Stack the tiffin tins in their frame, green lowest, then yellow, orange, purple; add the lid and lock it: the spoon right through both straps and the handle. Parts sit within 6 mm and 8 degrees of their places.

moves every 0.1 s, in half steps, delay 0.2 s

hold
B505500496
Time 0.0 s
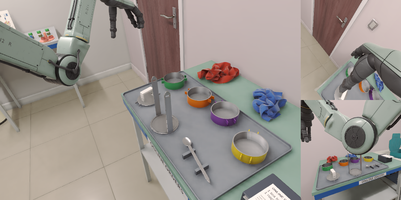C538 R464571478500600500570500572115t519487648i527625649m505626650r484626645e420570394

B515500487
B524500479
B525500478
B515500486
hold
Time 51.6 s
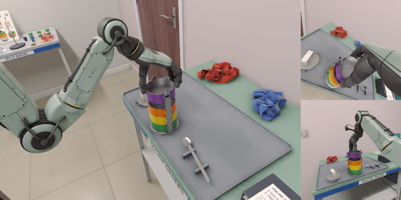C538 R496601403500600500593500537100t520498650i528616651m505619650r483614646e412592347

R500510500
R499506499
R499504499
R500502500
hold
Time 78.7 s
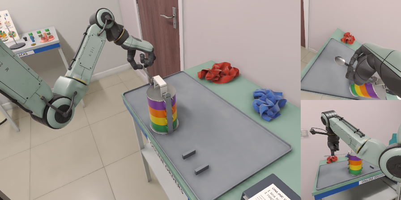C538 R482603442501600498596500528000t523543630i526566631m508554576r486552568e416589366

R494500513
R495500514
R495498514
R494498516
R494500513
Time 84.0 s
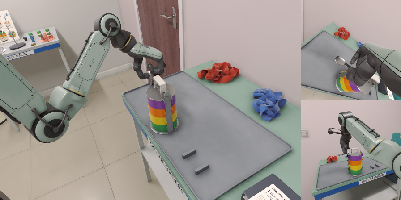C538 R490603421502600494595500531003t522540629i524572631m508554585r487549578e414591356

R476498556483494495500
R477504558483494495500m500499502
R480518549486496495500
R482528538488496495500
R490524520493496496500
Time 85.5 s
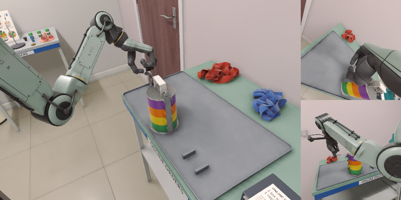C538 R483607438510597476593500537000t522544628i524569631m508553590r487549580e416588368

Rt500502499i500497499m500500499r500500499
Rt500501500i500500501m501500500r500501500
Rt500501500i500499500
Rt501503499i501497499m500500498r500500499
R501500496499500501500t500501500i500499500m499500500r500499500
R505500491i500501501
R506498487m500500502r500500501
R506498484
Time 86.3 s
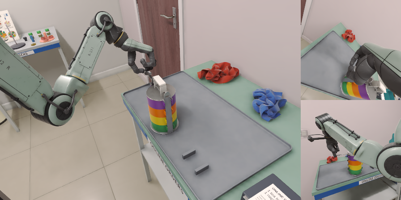C538 R483607438509597476593501537000t523546628i525566630m508553588r487548579e416588368

R508498483
R508498480
R508498480
R508498480
R508498480
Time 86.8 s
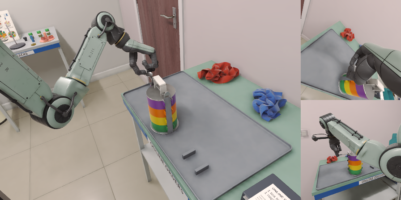C538 R485606433509597476593501537000t522545628i525568631m508553590r487548580e416589365

R508498480
R509498481
R508500483
R505500486
R502500491
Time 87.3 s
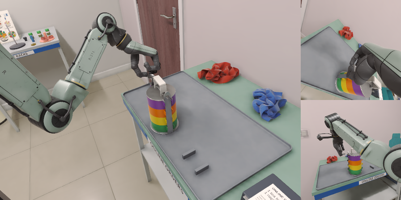C538 R487606428509597476593501537000t522545628i525568631m508553590r487548580e415589362

R501500496
hold
hold
R494490519t500498501i500502500
R485478537t500494501i499505500
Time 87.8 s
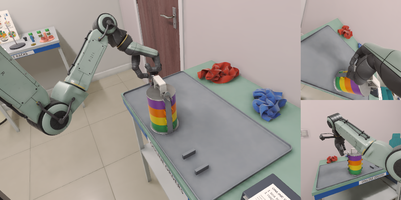C538 R488606425509597476593501537000t522545628i525568631m508553590r487548580e415590361

R480456549t500491500i499508499
R480440552t500489501i498510500
R485446540t500491500i499508500
R493464523t500495500i499505500
R496482510
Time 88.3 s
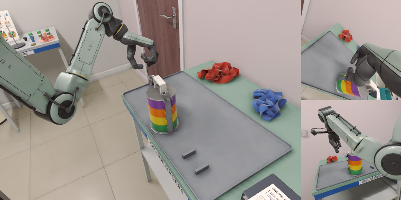C538 R484597435509597476593500537009t522536629i524576630m508553590r487548580e418587371

hold
hold
hold
hold
hold
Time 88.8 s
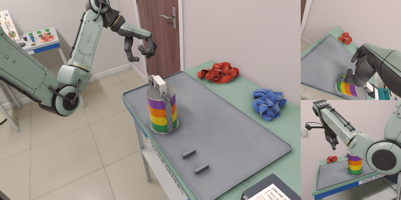C538 R483592438509597476593501537016t522532629i523581630m508553590r487548580e419585375

hold
hold
hold
hold
hold
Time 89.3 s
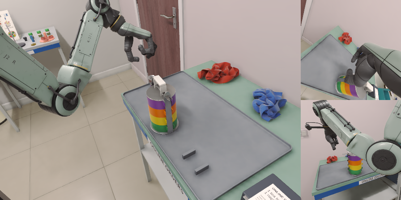C538 R483592438509597476593501537016t522532629i523581630m508553590r487548580e419585375

done
